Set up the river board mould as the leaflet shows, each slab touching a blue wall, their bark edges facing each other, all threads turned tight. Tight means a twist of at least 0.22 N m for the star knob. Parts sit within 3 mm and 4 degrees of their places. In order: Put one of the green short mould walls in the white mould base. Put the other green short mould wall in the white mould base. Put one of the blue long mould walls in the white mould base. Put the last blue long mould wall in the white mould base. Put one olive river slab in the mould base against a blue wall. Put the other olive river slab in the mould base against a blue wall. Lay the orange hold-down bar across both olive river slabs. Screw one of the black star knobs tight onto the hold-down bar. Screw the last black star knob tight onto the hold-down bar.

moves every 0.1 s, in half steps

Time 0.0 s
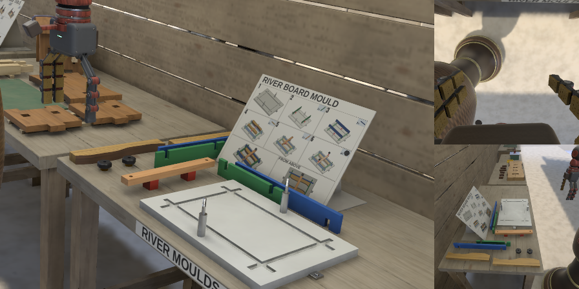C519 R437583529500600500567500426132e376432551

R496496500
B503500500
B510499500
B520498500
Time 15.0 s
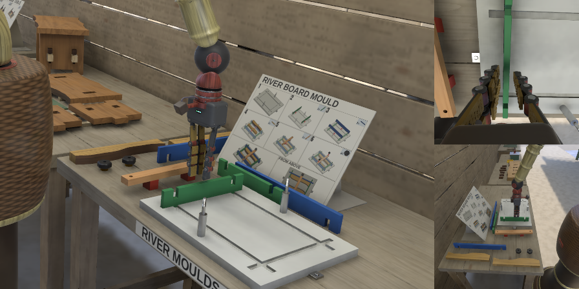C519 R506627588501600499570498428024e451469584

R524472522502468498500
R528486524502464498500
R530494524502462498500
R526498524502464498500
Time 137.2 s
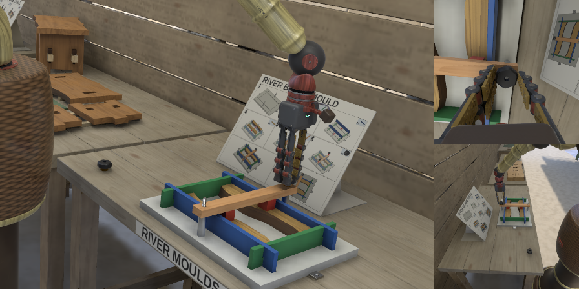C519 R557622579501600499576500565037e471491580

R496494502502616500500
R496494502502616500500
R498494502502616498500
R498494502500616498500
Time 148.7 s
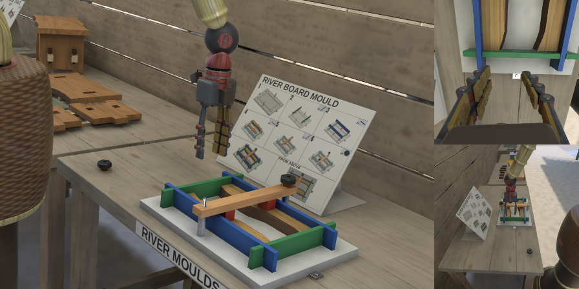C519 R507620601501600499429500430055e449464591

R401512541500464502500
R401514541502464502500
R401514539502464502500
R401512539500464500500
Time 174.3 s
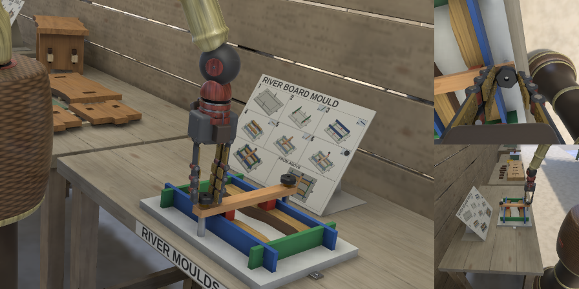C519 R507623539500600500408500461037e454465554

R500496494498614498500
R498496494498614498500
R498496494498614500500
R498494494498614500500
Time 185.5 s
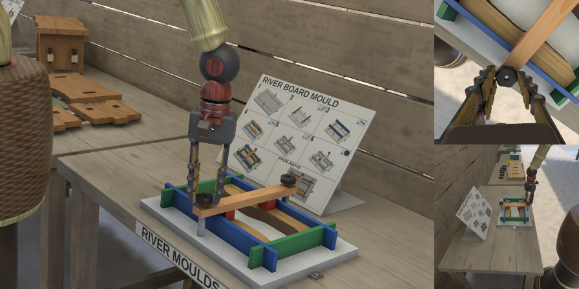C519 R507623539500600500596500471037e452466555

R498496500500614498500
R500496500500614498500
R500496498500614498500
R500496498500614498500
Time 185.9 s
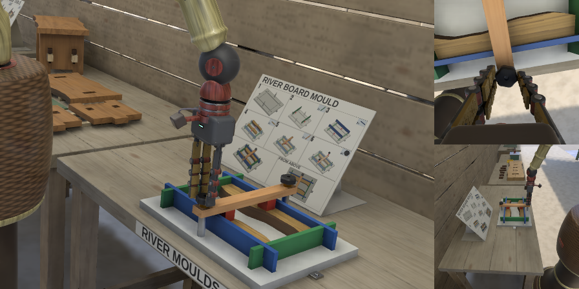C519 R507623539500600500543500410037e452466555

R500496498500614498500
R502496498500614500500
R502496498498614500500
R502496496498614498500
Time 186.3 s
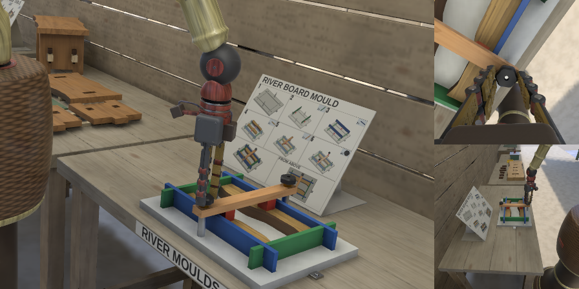C519 R507623539499600500471500404037e452467555

R500496496498614496500
R500496496498614498500
R500496496498614498500
R500496494498616498500
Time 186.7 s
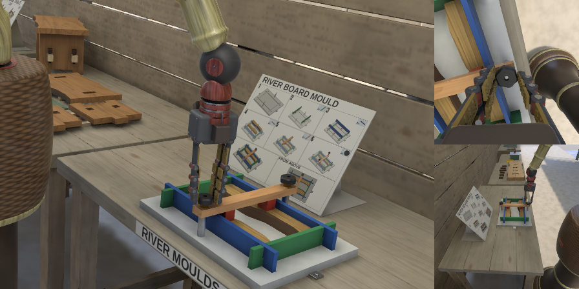C519 R507623539500600500410500457037e452467555

R500496494498614498500
R498496494498614498500
R498496494498614500500
R496496500500500500500
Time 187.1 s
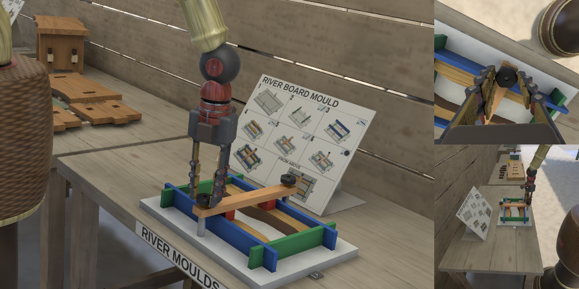C519 R507623539500600500412499548038e452467555

hold
hold
hold
hold
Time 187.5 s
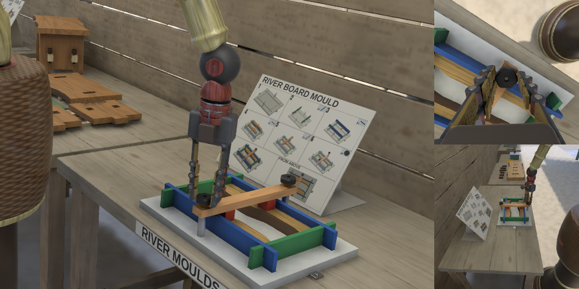C519 R507623539500600500404500529037e452467555

R498496502500498498490
hold
hold
hold
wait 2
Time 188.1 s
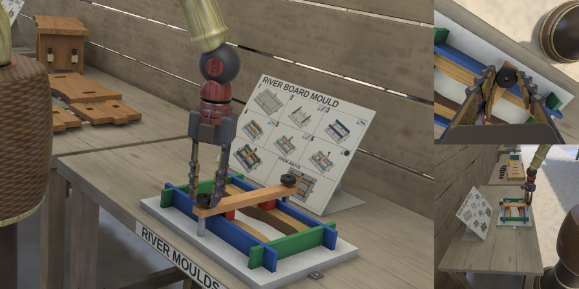C519 R507623539500600500404500529037e451467555

hold
R498496502502508500500
R498496502502520500500
R498496502500522500500
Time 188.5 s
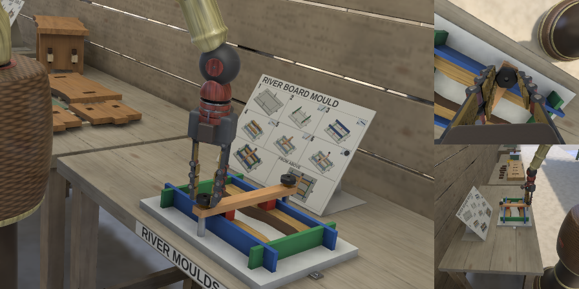C519 R507623539500600500405500532036e452467555

hold
hold
R498496500500500500500
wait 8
R498496500500500500512
hold
hold
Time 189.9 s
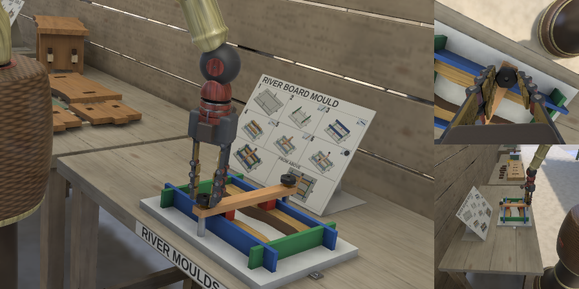C519 R507623539500600500408500538036e452467555

hold
hold
hold
hold
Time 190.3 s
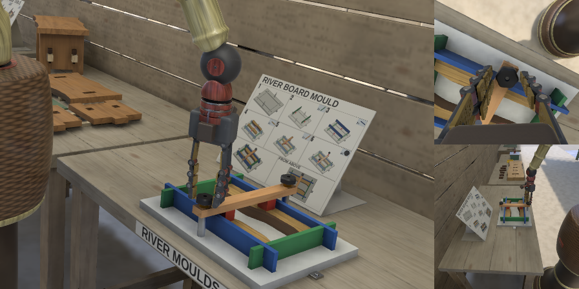C519 R508623539500600500408500538049e452467555

hold
hold
hold
R498484502502502498500
R500470504
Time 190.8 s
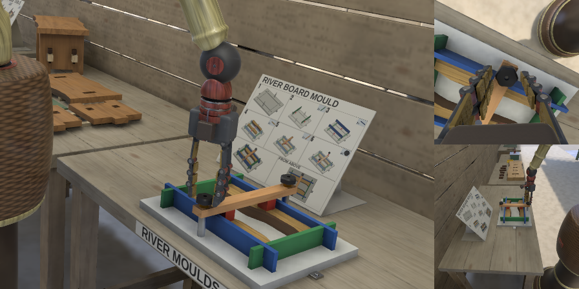C519 R508621539500600500408500539049e451466555

R511452511
R524446524500496500506
R547456543500490500500
R566474557500486500500
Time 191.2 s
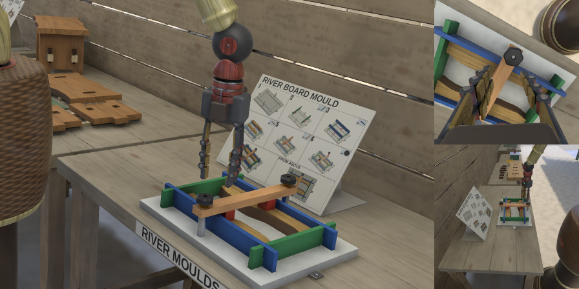C519 R515612545501600500406501535049e450461559

R577490565500486500500
R579498569500486500500
R579498569500484500500
R579496569500484498500
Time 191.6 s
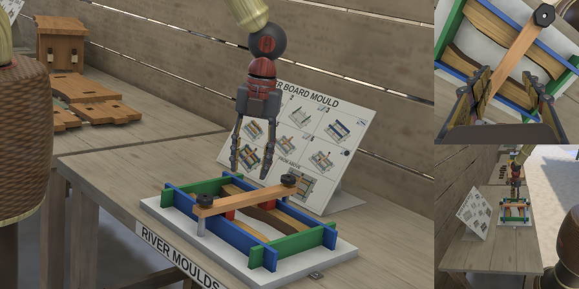C519 R533612560499600500403500524055e458468568

R577496569502484498500
R577498569502484498500
R575500567502486498500
R571500561500488498500
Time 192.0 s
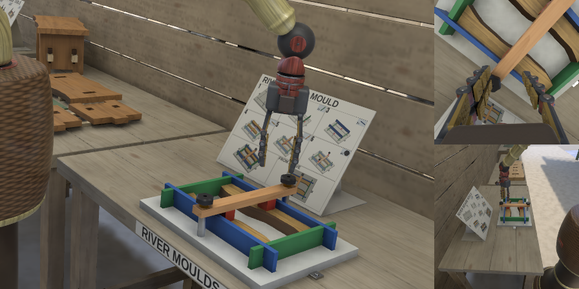C519 R550612574500600500401500513055e466477576

R553498546500490498500
R532496530502492498500
R513494511
hold
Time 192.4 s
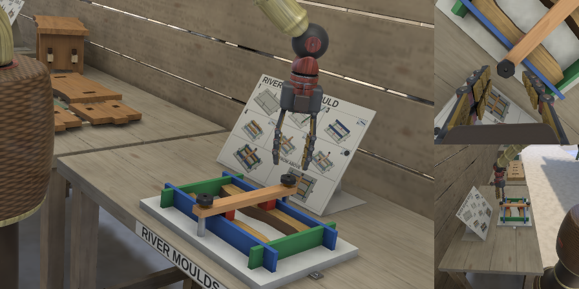C519 R557612580500600500400500509055e470483579

R496494500
hold
hold
hold
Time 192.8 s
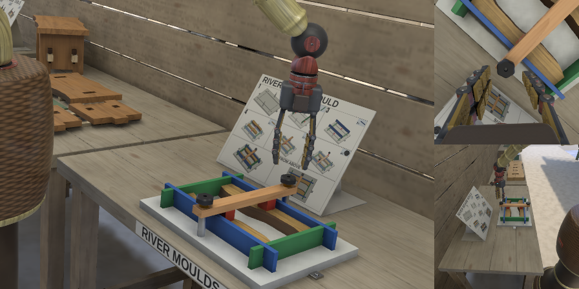C519 R557612580500600501400500509055e470483579

R498506498
R498514496
R496526496498502500500
R498532498
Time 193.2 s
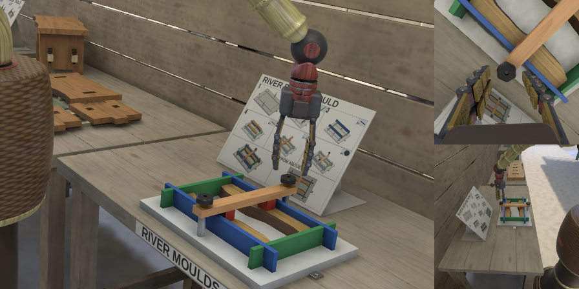C519 R557616579500600500400500509055e471486579

R496536498
R498530500500500500485
R496522500
R496512500
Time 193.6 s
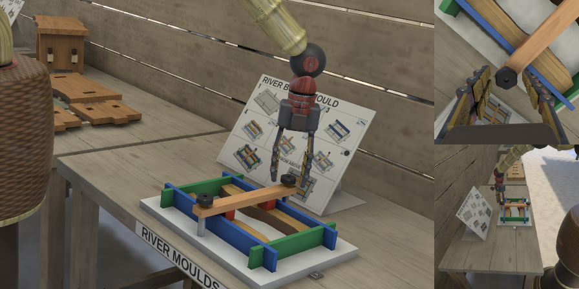C519 R557624579500600500400500510055e473491579

R496502498500500498500
hold
hold
R498496500500500500478
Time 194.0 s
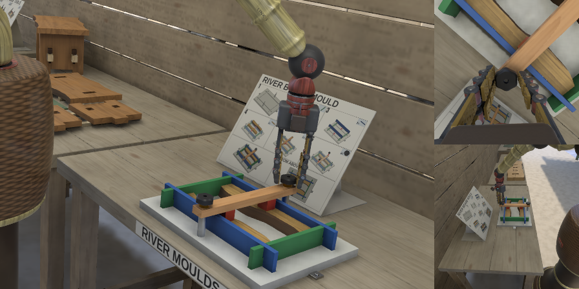C519 R557624579500600500400500510038e472491579

hold
hold
hold
hold
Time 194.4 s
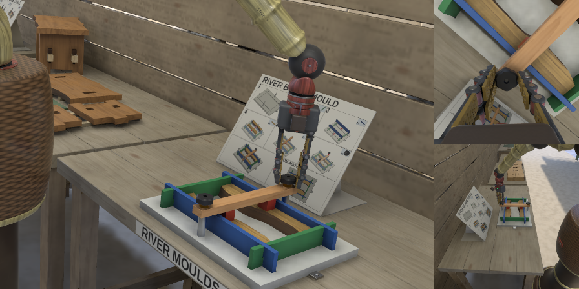C519 R557624579500600500401500510036e473492579

hold
hold
hold
R496496502500512500500
R496496502500524500500
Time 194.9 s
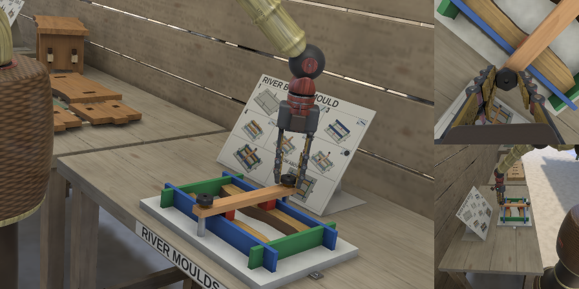C519 R557624579500600500401500515036e473492579

R498496500500520500500
R498496500500510500500
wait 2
R498496500500504500512
hold
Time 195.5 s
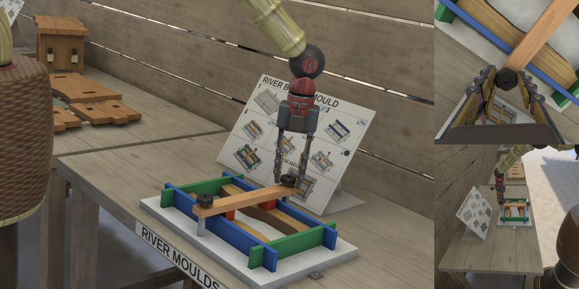C519 R557624579500600500402500521036e473492579

hold
hold
hold
R496496500
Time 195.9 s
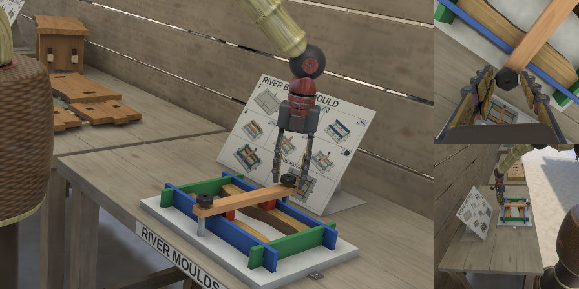C519 R557624579500600500402500522048e473492579

hold
hold
hold
hold
R496486500
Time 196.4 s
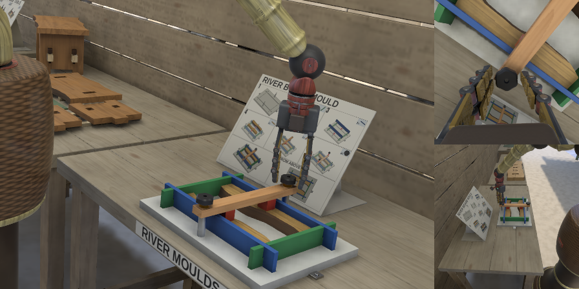C519 R557624579500600500402500522048e473492579

R496474500
R494454498
R490438495500500498532
R483426487
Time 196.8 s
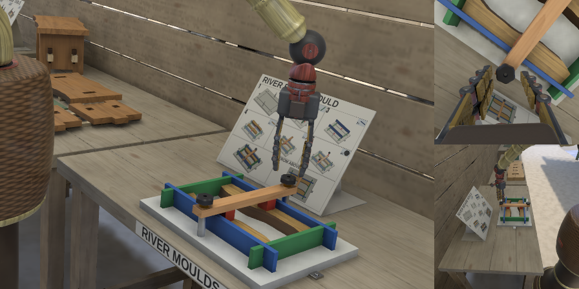C519 R556614578501600500402501522048e470485579

R473426480
R462428471
R455432465500500502500
R453434463
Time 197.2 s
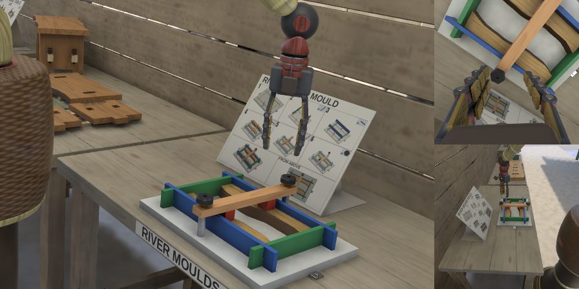C519 R548600572501600500402501522063e463471576

R456440467
R466452474
R477468484
hold
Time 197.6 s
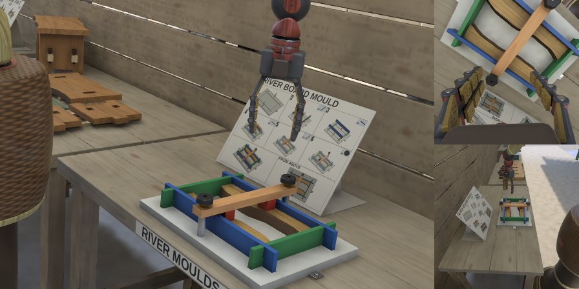C519 R542591567501600500402501522080e456462573

R496494498
hold
hold
hold
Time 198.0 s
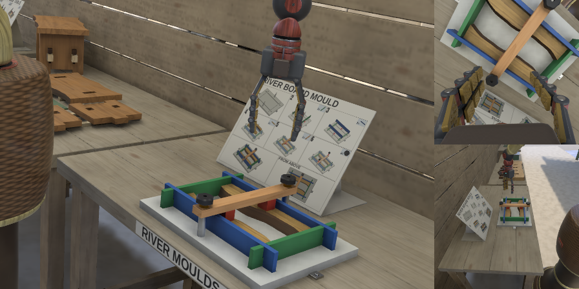C519 R542592567500600500402500522080e456462573

hold
R494496500
R494496500
hold
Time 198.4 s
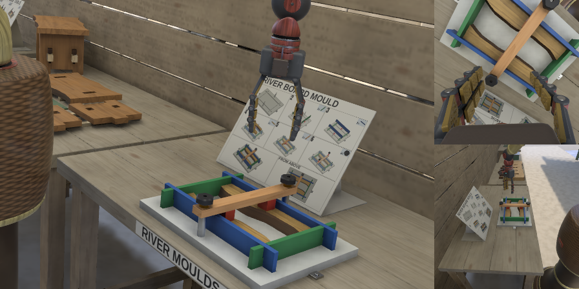C519 R542592567500600500402500522080e456462573

hold
hold
hold
hold
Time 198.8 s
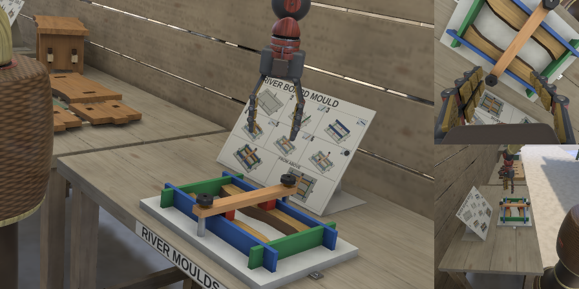C519 R542592567500600500402500522080e456462573

hold
hold
hold
hold
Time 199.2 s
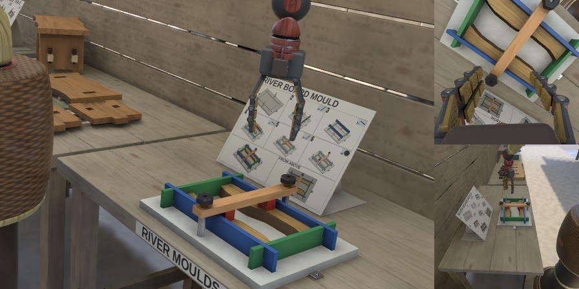C519 R542592567500600500402500522080e456462573

done
